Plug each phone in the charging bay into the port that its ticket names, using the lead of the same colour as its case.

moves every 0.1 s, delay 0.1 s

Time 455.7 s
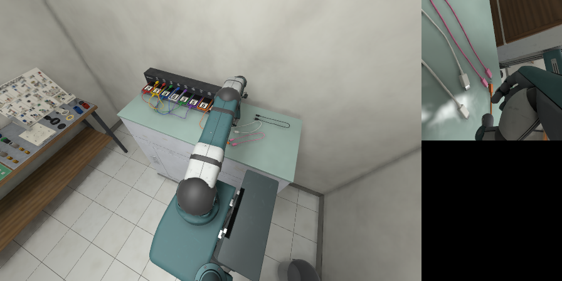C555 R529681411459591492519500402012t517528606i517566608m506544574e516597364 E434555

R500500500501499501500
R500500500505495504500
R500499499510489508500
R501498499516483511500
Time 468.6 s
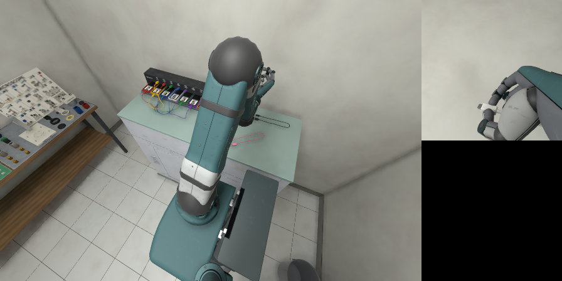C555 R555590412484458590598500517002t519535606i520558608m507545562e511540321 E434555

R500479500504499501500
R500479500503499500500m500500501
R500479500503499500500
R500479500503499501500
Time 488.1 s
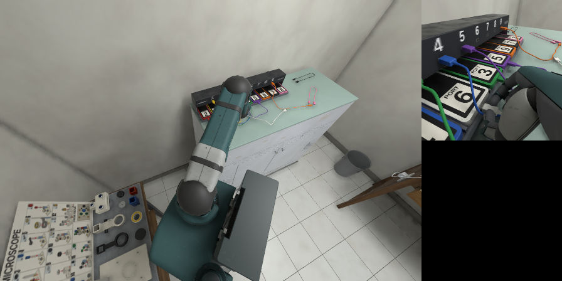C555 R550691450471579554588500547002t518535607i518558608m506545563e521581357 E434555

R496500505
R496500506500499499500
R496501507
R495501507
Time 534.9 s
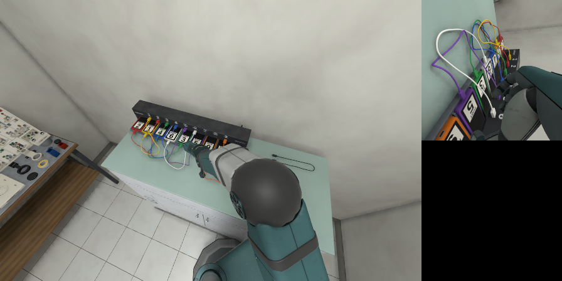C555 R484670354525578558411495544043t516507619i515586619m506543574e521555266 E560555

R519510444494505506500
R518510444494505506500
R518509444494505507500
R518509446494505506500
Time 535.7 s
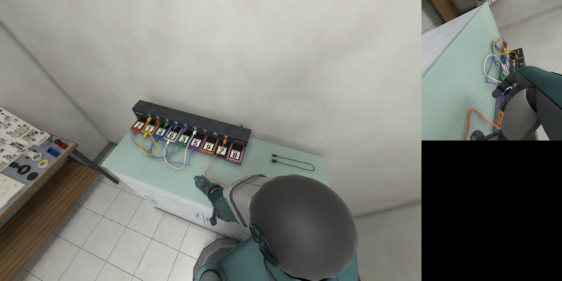C555 R497677313517588543418488557043t516507619i515586619m506543574e524546257 E560555

hold
hold
B499500497
B498500487
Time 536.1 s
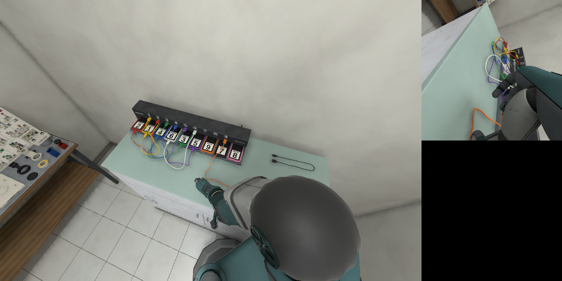C555 R497677312517589543419488557043t516507619i515586619m506543574e524546257 E560555

B495500472
R501500500 B493500457
B490500444
R501500500 B489501435
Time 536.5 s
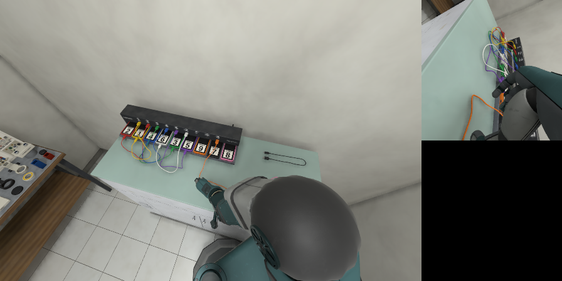C555 R497677312517589543419488557043t516507619i515586619m506543574e524546257 E560555

B487501429
B487501426
B487501426
B488501430
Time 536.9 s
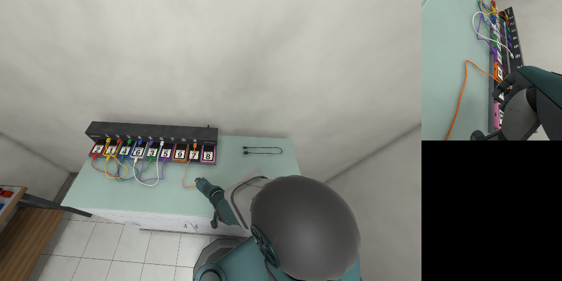C555 R498677312517589543419488557043t516507619i515586619m506543574e524547257 E560555

B489501437
B490501446
B492500458
B495500472
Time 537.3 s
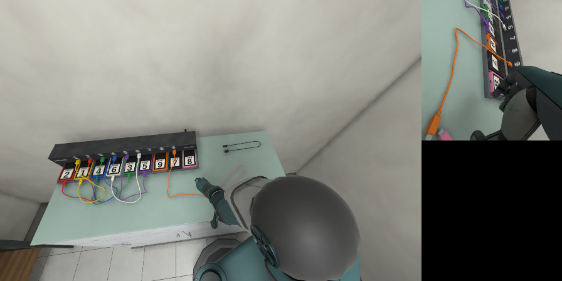C555 R498677312517589543419488557043t516507619i515586619m506543574e524547257 E560555

R500500499 B498500486
R500500499
hold
hold
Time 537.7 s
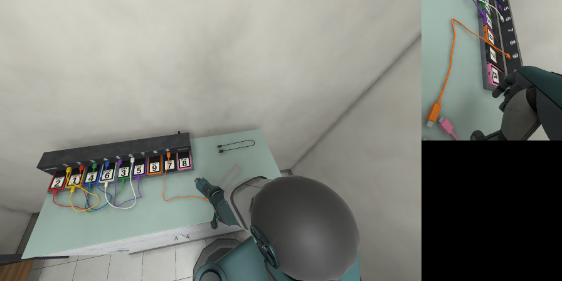C555 R497677312517589543419488557043t516507619i515586619m506543574e524547257 E560555

hold
hold
R501515501499501500500
R502528501499502501500
R502529502
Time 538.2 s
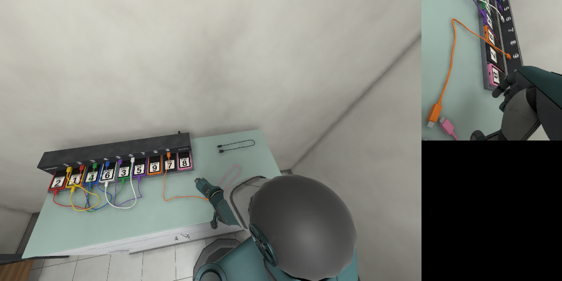C555 R498681313517589542419489558043t516507619i515586619m506543574e521551262 E560555

R501522501
R501517499500500500500
R500515499t500502497i500497496
R498511503499500500500t500503500i500497500
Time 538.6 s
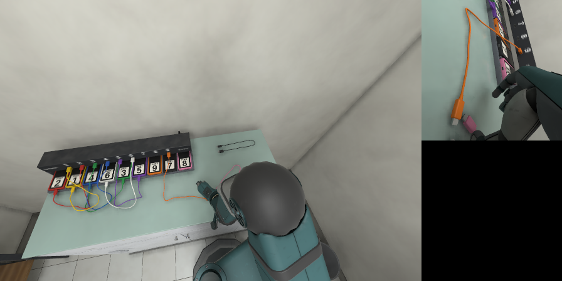C555 R498690313517589542420488559043t516507618i515586619m506543574e518558268 E560555

R496507506498500499500t500509499i501491499m500500497
R495507506497500499500t502516498i501485498
R494508506497500499500t503517497i501485496m500500497
R493508507497499499500t505516497i502488496m500500497
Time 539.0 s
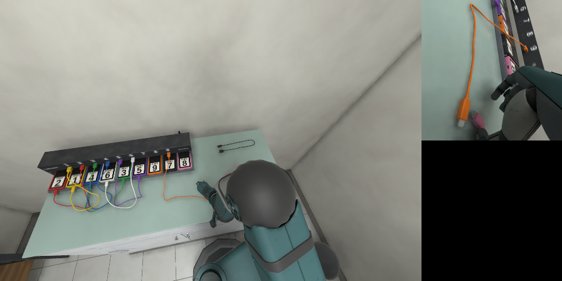C555 R497693315519590539420492559025t512518615i516572616m506544572e518559269 E560555

R493508506497499499500t504508498i501495497m500500497
R496506503t504507495i501495492m500500497
R499505499499500500500t503492494i499510494m500500505
R501504499499500499500t505489494
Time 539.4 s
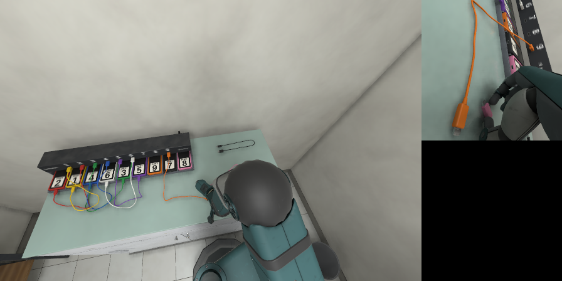C555 R495695316520591536419495559009t513530609i518563609m506544568e517560270 E560555

R502502498t505491496i500506500
R503500497499500499500t504495498
R503501497t501501500i500496500
R503501498499500499500t499502501i500496500
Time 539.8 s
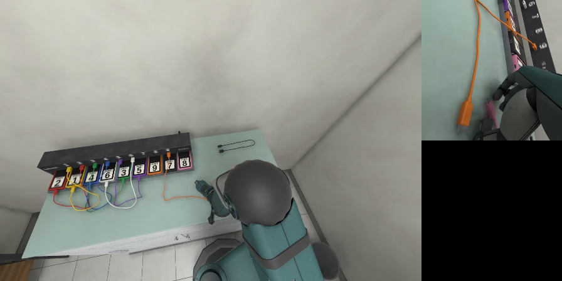C555 R496696315522591534419497559022t519521605i517572607m506544574e518560269 E560555

R503501498498500499500t499508501i500495500
R503501498498500499500t499504501i500496500
R503502498499500499500t500506501i500496501
R503502498t500501501i500496501
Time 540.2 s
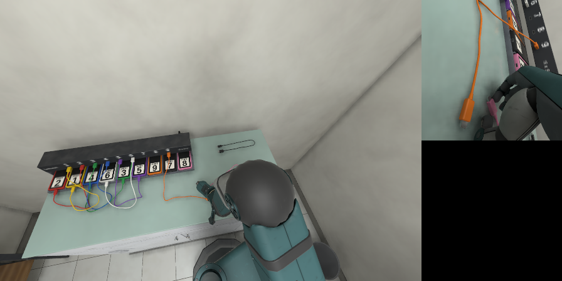C555 R497696315523592532419499559014t517526606i517567607m506544574e518559269 E560555

R503502498t500502500
R503502498t500502500
Rt501503500i501496501
Rt501503500
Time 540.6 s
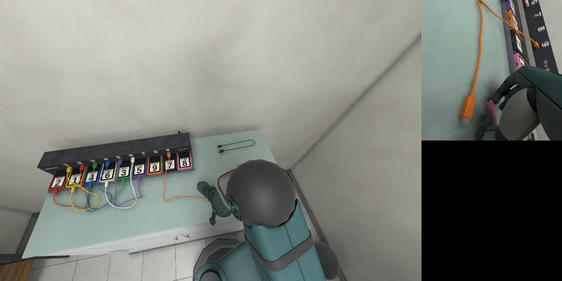C555 R498696314523592532419499559009t517530606i518564607m506544574e518559269 E560555

Rt500503500i500496501
Rt500503500i500496500
Rt500503500i500496501
Rt500503500i500496501
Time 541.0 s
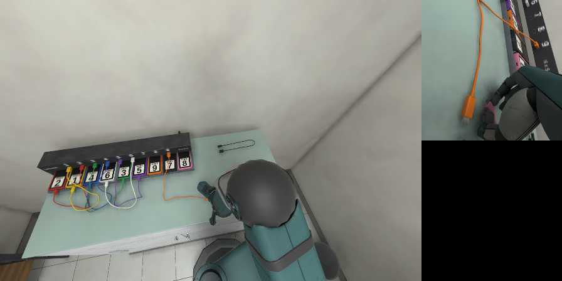C555 R498696314523592532419499559003t517533606i518559607m507544574e519559269 E560555

Rt501503498i501496498m500500499
Rt502509495i502492495m500500497
R501502500t502514492i503487492
R501498499i502488493m500500497
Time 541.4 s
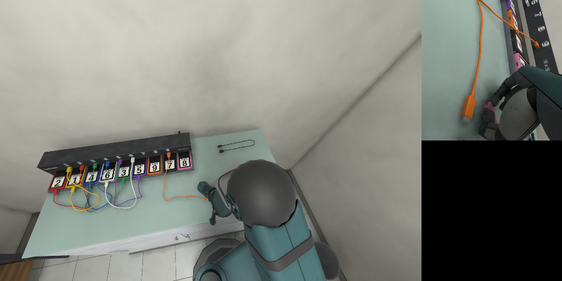C555 R498696314523592532419500559002t518534606i519558607m507544572e518559269 E560555

R500493500t502515492i503486493m500500497
R498487503t502513493i502488494m500500497
R495485507500499500500t501509496i500492496m500500497
R490491514t501506497i501494497m500500497
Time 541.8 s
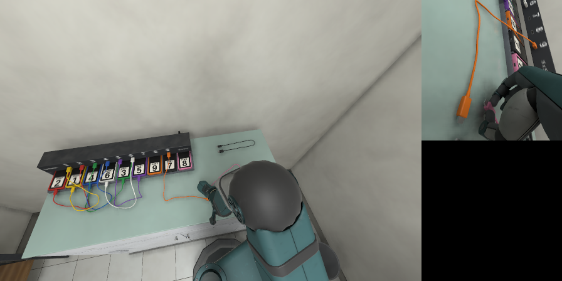C555 R498692315523592532419500559001t517534606i519557608m507544568e520556266 E560555

R486500520500499500500m500500497
R489509515500499500500m500500497
R494513507m500500497
R499512501m500501498
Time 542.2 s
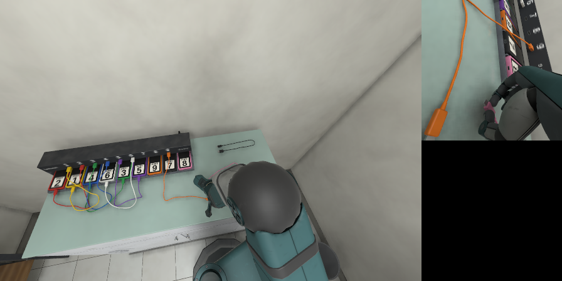C555 R493693321523592532418500558002t517534606i519557608m507544565e518559268 E560555

R500508499t501505498i500496498
R500504500t500502499i500498499m500500501
R500503500499501501500t500499500i500501500
R501503501494509505500t500498500i500502500
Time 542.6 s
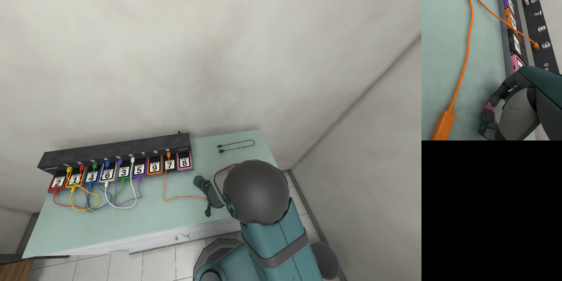C555 R493696321523592533418500558002t517534606i519557607m507544564e517561270 E560555

R501503501488518510500
R502502501485524514500
R502502501486527516500
R502502501488529517500t501499501i500501502
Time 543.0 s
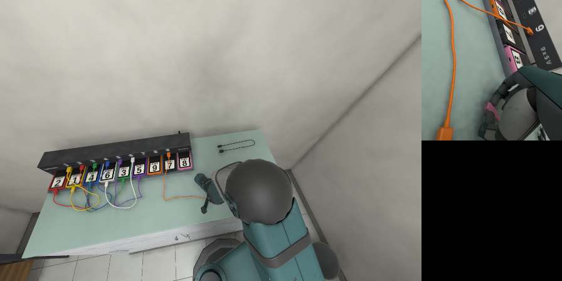C555 R493696321514598512437499577004t517532606i519558606m507544564e519560270 E560555

R503502500490529518500
R503502499492529519500i500501502
R503502499493529520500t501500501
R502502499495527520500i500501501
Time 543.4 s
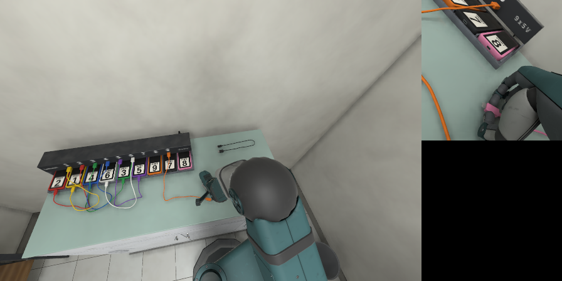C555 R492696320488599498474499597004t517532606i519559608m507544564e520561271 E560555

R502502499498525521500t502499501
R502503499500523521500
R502503499501521521500
R501503499502518521500t500499501
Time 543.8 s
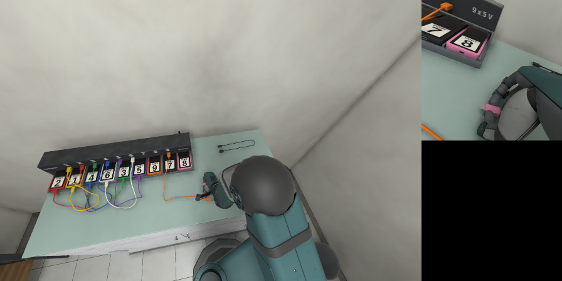C555 R492696320459591504509499600005t519532606i519559608m507544564e520564274 E560555

R501503499504516521500
R501503499505514520500t499499501
R501503499505512519500
R501502499504507512500
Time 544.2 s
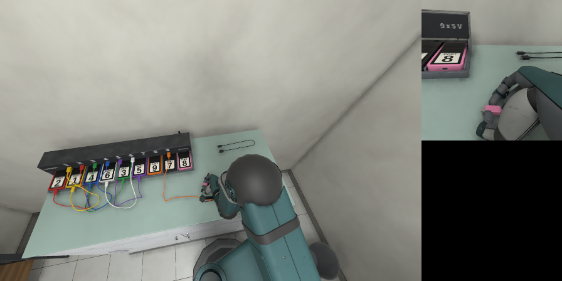C555 R491696320437575521531500595005t519532607i519559608m507544564e519572279 E560555

R501502499502503505500t498499501i499500500
Ri499500499
Ri500500499
Rt498500500
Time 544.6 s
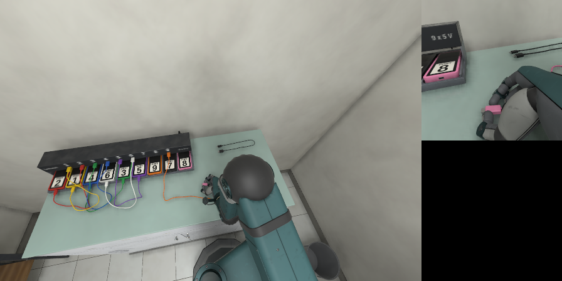C555 R491696321433569526535500593005t519532607i519559608m507544564e518574280 E560555

hold
hold
Rt497499500
R500500500i500499500
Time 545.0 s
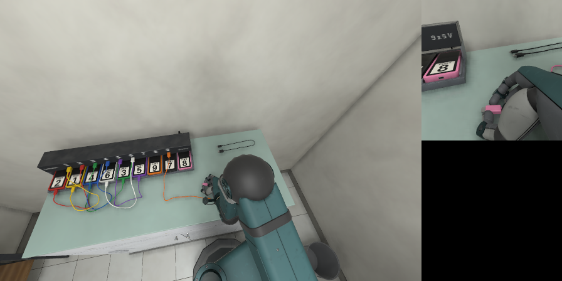C555 R491696320433569526536500593005t519532606i519560607m507544564e518574280 E560555

hold
Rt497500501
hold
R500500500
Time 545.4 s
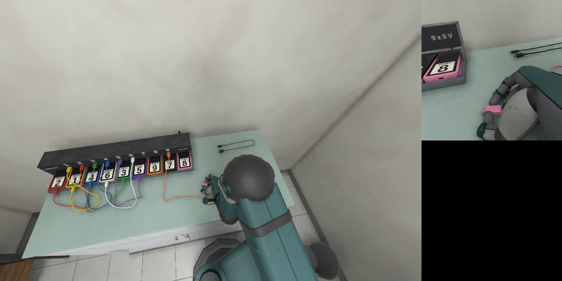C555 R491696321433569526536500593005t518532607i519559608m507544564e518573280 E560555

Rt497500500
hold
hold
Rt498498500i500502500
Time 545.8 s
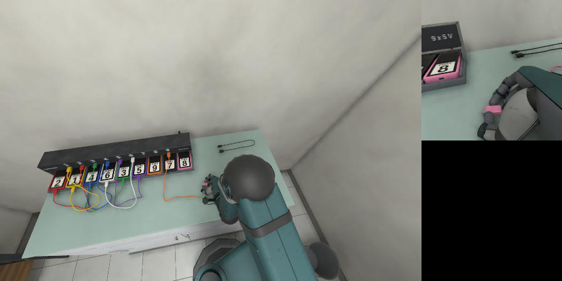C555 R491695321433569526536500593005t517532607i519559608m507544564e518573279 E560555

Ri500503500
R501501499t498498500i500502500
R504502498
R506503497500501500500t498498501
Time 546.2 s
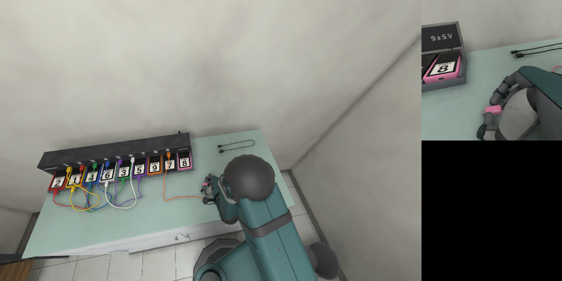C555 R492696320433569526536500593008t517530606i519561608m507544564e519573280 E560555

R505503497
hold
R501502499
hold
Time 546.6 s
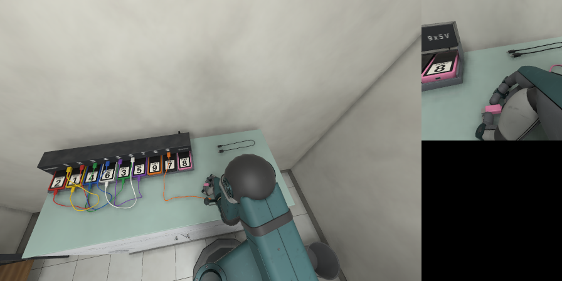C555 R493696320433569527537500593008t518530606i519561608m507544564e519574280 E560555

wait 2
R501502499m500499500
R503502497500500500500
R505503496500501500500t498503500i500495500m500500510
Rt499504500
Rt499504500i499498500
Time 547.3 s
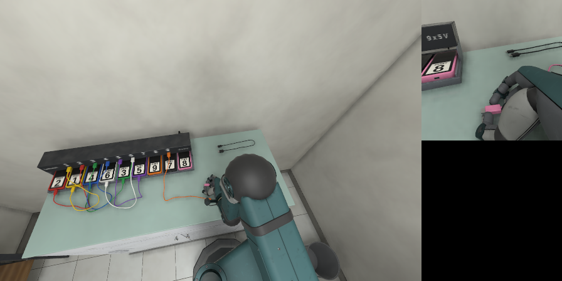C555 R494696320433569527537500593005t519531607i519560608m507543569e520574280 E560555

R501503499t499505497i500495497m499501503
Rt500513493i502487492m500501499
Rt502520489i504481488m500500497
R500502499t502520489i504481488m500500497
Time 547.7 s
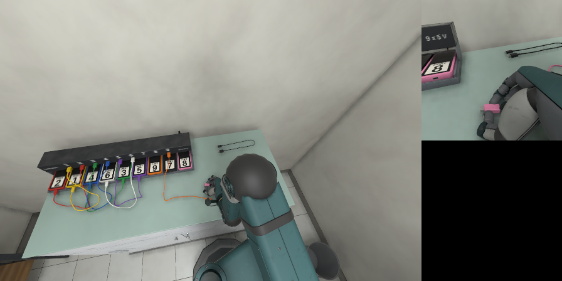C555 R494696319433569527537500593001t518534605i519557607m506544571e520574280 E560555

R500497499m500500497
R500491499m500500497
R500484500t501517489i503483489m500500497
R500480500t501513492i503487492m500500497
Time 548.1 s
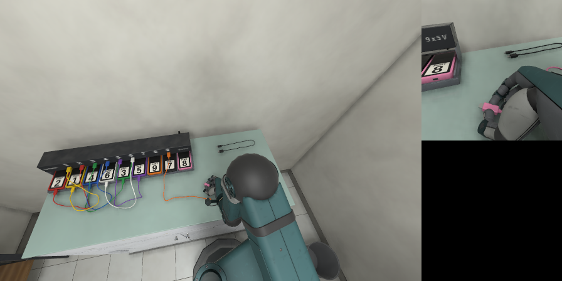C555 R494693319433569527537500593001t519535606i519557608m506544567e521570278 E560555

R500479500t500509495i501490495m500500497
R500481500t500507496i502491495m500500497
R500489500m500501498
R500496499
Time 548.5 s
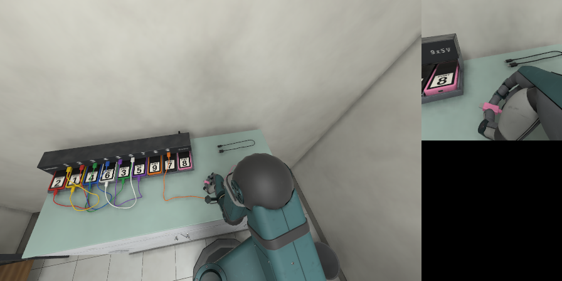C555 R494685319433569527538500593001t518535606i518557608m506544563e522563274 E560555

hold
hold
R502487505503503505500
R505473509506506510500
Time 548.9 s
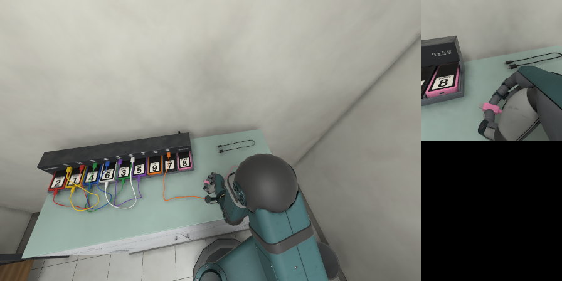C555 R494684319433569528538500593001t518534606i519557608m506545563e523562273 E560555

R507460513509509515500
R509454516511510519500t501509495
R509450518512509520500t501511494i502489493
R510449518512508521500t501513493i503487492
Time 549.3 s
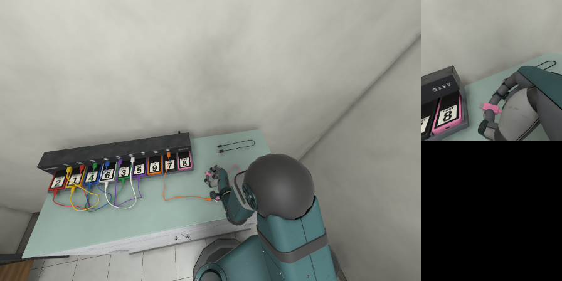C555 R497666326424547545550498587001t518534606i518557608m506545563e527556270 E560555

R510448517512507521500t501515491i503485490
R510448516513506521500t502517490i504484489
R509447511513504520500t502519488i504482487
R508446505512503519500
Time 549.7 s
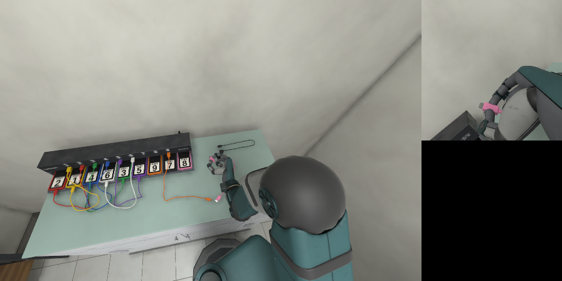C555 R501643333420514558558499581001t518535606i518557607m506545563e531551265 E560555

R507445500512501518500t502520488i504481487
R506445497512500517500
R506446497512499516500
R506447497511499515500
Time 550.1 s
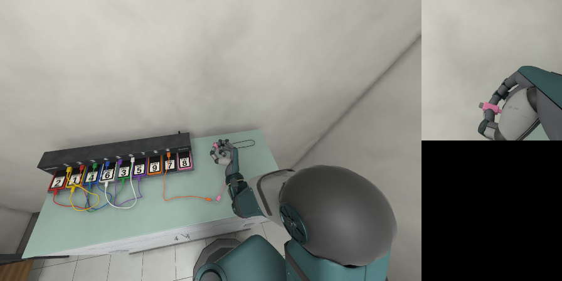C555 R503618333421484559559501581001t518535606i519557608m506545563e534543257 E560555

R505453497510498513500
R504460497508498510500
R503467498506499507500
R502472499504499506500t502518489i504482488
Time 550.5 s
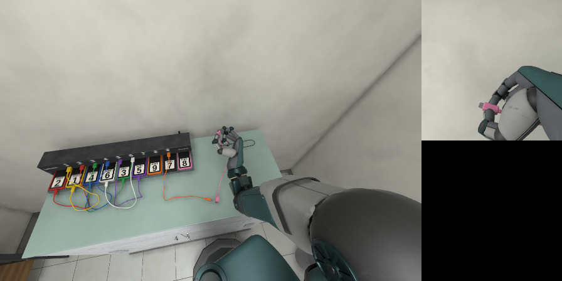C555 R505599332424464554558500582001t518535606i519557608m506545563e537538248 E560555

R501476499503499505500t501517491i503483489m500501500
R501477498503499504500t501513493i503487492m500501499
R501478498502499503500t500509496i502490495
R501478498502499503500i502490494
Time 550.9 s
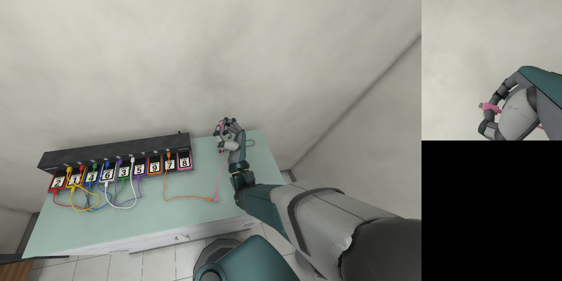C555 R506588331426456551556500583001t518535606i518557608m506545562e539535241 E560555

R501478498502499503500
R502478499502500502500
R512478500502502502500
R525478501502505503500
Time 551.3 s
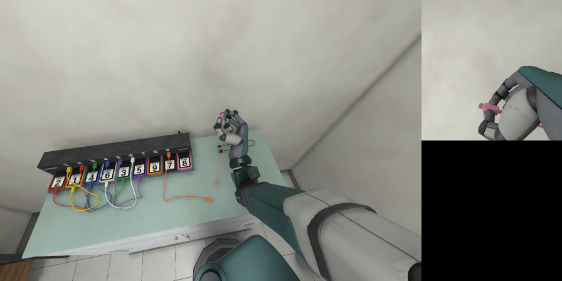C555 R507578331427452549556500583002t518535606i518557608m506546562e541532234 E560555

R537478502502507503500
R545479504502509503500
R549482505502511502500t501511495i502489494m500500501
R551487505501511502500t502513493i503487492
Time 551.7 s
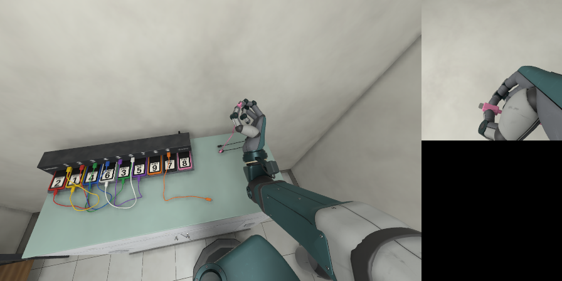C555 R522569332435448555564500577002t518534606i518557608m506546562e545530227 E560555

R551493506501512501500t502515492i503486491
R550498506500512501500t502517490i504484489
R542500505500510500500t502519489i504482488
R531500503500507500500t502520487i504481486
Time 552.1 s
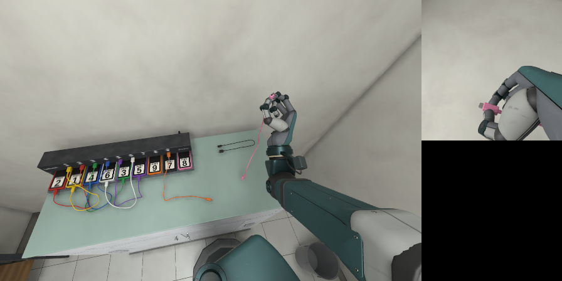C555 R542567335444447564576500565002t518535606i518557608m506546563e548530226 E560555

R518500502
Rt502517490i504483489
Rt501513493i502487492m500500499
R501500499500500500500t501509495i502490494
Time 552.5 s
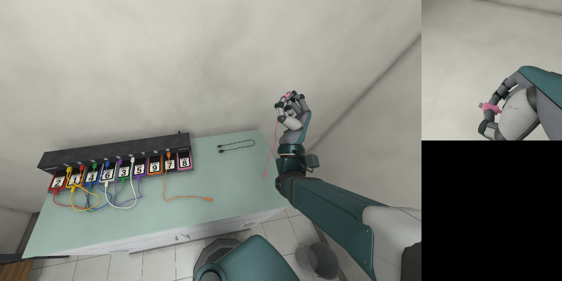C555 R548567336448447567579500562002t518535606i518557608m506546563e549530227 E560555

R501500499
B499500497
B496500487
B491500470
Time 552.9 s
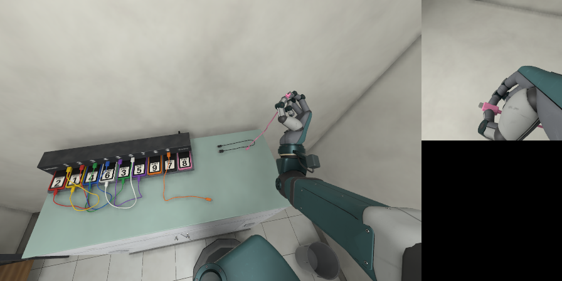C555 R549567335448447567579500562002t518534606i519557608m506546562e548530226 E560555

R501500499500500500500 B486501453
B482501440
B480501434
B480501433
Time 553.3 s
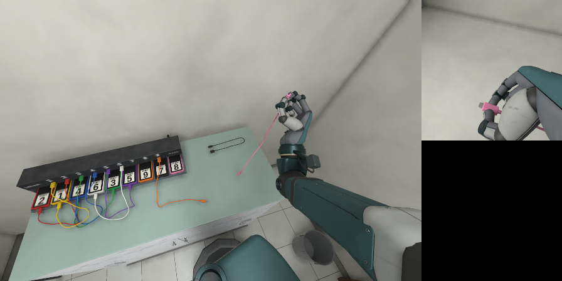C555 R549567335448447567579500562002t518534606i519557608m506546562e548530226 E560555

B481501436
B483501444
B487501457
B493500475
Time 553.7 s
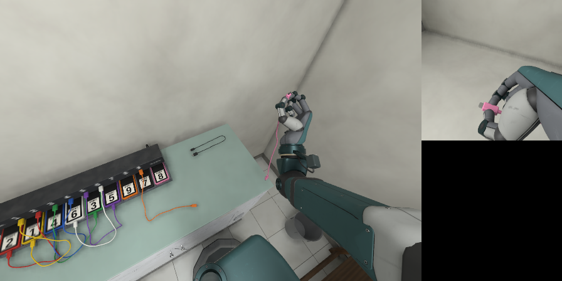C555 R549567335448447567579500562002t518534606i519557608m506546562e548530226 E560555

R500500501 B497500492
B496500500
B491500502
B484500501
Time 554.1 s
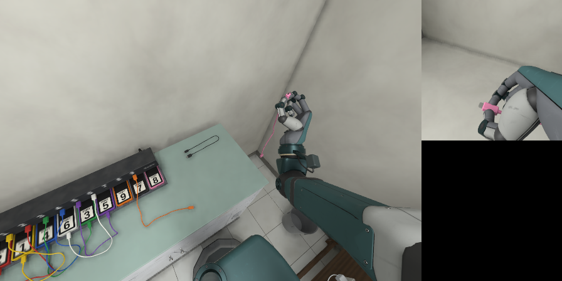C555 R549567335448447567579500562002t518534606i519557608m506546562e547530226 E560555

B479500501
B473500501
B468500501
B463500500
